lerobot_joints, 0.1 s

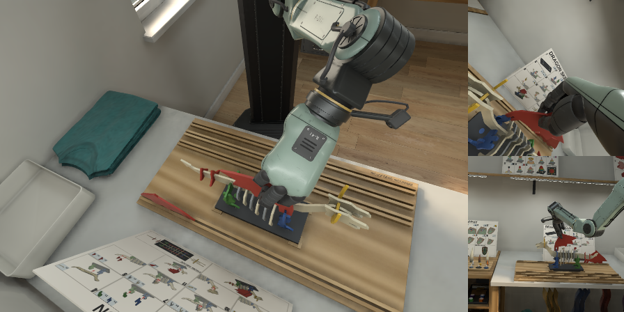R joints -14 32 75 -40 -83 25, 751 26 245, -8 -39 -92, 93 -37 7, 0, tips 20 46 149, 31 64 150, 7 66 149, -14 52 67. Torso joints 795. Base. Camera 936 26 656, -52 -17 -84, -10 99 -14
{"j1.pos": -14.1, "j2.pos": 32.4, "j3.pos": 75.3, "j4.pos": -39.8, "j5.pos": -83.1, "j6.pos": 25.0, "grip.pos": 0, "thumb_x.pos": 19.6, "thumb_y.pos": 45.6, "thumb_z.pos": 148.5, "index_x.pos": 31.4, "index_y.pos": 63.8, "index_z.pos": 150.2, "middle_x.pos": 7.5, "middle_y.pos": 65.5, "middle_z.pos": 149.5, "ring_x.pos": -13.5, "ring_y.pos": 51.6, "ring_z.pos": 66.9, "t1.pos": 794.8, "forward.pos": 0.0, "left.pos": 0.0, "turn_left.pos": 0.0}

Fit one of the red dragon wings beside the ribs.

{"j1.pos": -14.2, "j2.pos": 32.3, "j3.pos": 74.7, "j4.pos": -39.9, "j5.pos": -82.5, "j6.pos": 25.5, "grip.pos": 0, "thumb_x.pos": 22.3, "thumb_y.pos": 59.8, "thumb_z.pos": 144.1, "index_x.pos": 29.2, "index_y.pos": 56.0, "index_z.pos": 147.1, "middle_x.pos": 7.1, "middle_y.pos": 59.5, "middle_z.pos": 146.5, "ring_x.pos": -13.5, "ring_y.pos": 51.6, "ring_z.pos": 66.8, "t1.pos": 794.8, "forward.pos": 0.2, "left.pos": 0.0, "turn_left.pos": 0.0}
